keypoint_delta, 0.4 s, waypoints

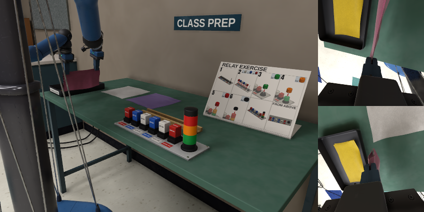R -422 264 1599, -13 98 13, 67 19 -72, 3. L -572 265 1456, -13 98 14, 67 19 -71, 2. Base. Camera 436, 0 31 95, 100 -1 0

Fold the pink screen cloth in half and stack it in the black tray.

R497498506496498505502500498 L498498505502500499496498506 B500500500
